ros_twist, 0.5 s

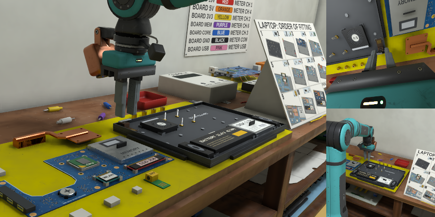R 670 -7 865, 0 0 -100, 27 96 0, 23. Camera 317 675 1086, 36 -90 -27, -91 -39 10

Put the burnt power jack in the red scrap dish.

twist: {linear: {x: 0.002, y: 0.000, z: -0.037}, angular: {x: 0.00, y: 0.00, z: 0.00}}
gripper: {position: 0.023}
